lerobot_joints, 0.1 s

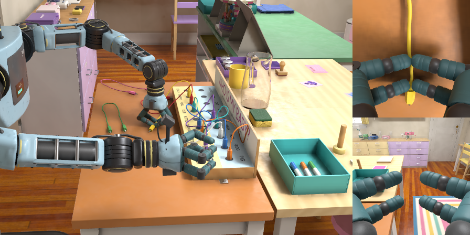R joints 110 84 -122 99 -40 -20 -139, 643 -459 225, 100 0 0, 0 -100 1, 19, tips 19 -18 109, 19 18 109, -19 18 109, -19 -18 109. L joints 90 30 -104 81 92 -76 -150, 536 141 -7, 0 0 -100, 94 -35 0, 0, tips 19 7 108, 19 -8 107, -19 -9 107, -19 8 107. Torso joints 562. Base. Camera 461 -1283 696, 10 90 -42, 100 -9 2
{"right_j1.pos": 109.9, "right_j2.pos": 83.6, "right_j3.pos": -122.5, "right_j4.pos": 99.2, "right_j5.pos": -40.0, "right_j6.pos": -19.9, "right_j7.pos": -138.6, "right_grip.pos": 17, "right_thumb_x.pos": 18.6, "right_thumb_y.pos": -17.6, "right_thumb_z.pos": 109.5, "right_index_x.pos": 18.6, "right_index_y.pos": 17.6, "right_index_z.pos": 109.0, "right_middle_x.pos": -18.6, "right_middle_y.pos": 17.8, "right_middle_z.pos": 109.1, "right_ring_x.pos": -18.6, "right_ring_y.pos": -17.9, "right_ring_z.pos": 109.1, "left_j1.pos": 90.5, "left_j2.pos": 30.1, "left_j3.pos": -104.3, "left_j4.pos": 80.6, "left_j5.pos": 92.3, "left_j6.pos": -76.0, "left_j7.pos": -150.1, "left_grip.pos": 0, "left_thumb_x.pos": 18.6, "left_thumb_y.pos": 7.0, "left_thumb_z.pos": 107.6, "left_index_x.pos": 18.6, "left_index_y.pos": -7.6, "left_index_z.pos": 107.5, "left_middle_x.pos": -18.6, "left_middle_y.pos": -9.1, "left_middle_z.pos": 106.6, "left_ring_x.pos": -18.6, "left_ring_y.pos": 8.2, "left_ring_z.pos": 106.8, "t1.pos": 561.8, "forward.pos": 0.0, "left.pos": 0.0, "turn_left.pos": 0.0}

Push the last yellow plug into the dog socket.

{"right_j1.pos": 109.9, "right_j2.pos": 83.8, "right_j3.pos": -122.5, "right_j4.pos": 99.3, "right_j5.pos": -40.0, "right_j6.pos": -19.9, "right_j7.pos": -138.6, "right_grip.pos": 17, "right_thumb_x.pos": 18.6, "right_thumb_y.pos": -17.6, "right_thumb_z.pos": 109.5, "right_index_x.pos": 18.6, "right_index_y.pos": 17.4, "right_index_z.pos": 108.9, "right_middle_x.pos": -18.6, "right_middle_y.pos": 18.0, "right_middle_z.pos": 109.1, "right_ring_x.pos": -18.6, "right_ring_y.pos": -18.6, "right_ring_z.pos": 109.4, "left_j1.pos": 93.6, "left_j2.pos": 30.8, "left_j3.pos": -104.1, "left_j4.pos": 82.0, "left_j5.pos": 94.5, "left_j6.pos": -78.1, "left_j7.pos": -149.9, "left_grip.pos": 0, "left_thumb_x.pos": 18.6, "left_thumb_y.pos": 3.0, "left_thumb_z.pos": 105.5, "left_index_x.pos": 18.6, "left_index_y.pos": -1.6, "left_index_z.pos": 104.5, "left_middle_x.pos": -18.6, "left_middle_y.pos": -5.1, "left_middle_z.pos": 104.6, "left_ring_x.pos": -18.6, "left_ring_y.pos": 4.2, "left_ring_z.pos": 104.8, "t1.pos": 562.0, "forward.pos": 0.0, "left.pos": 0.0, "turn_left.pos": 0.0}
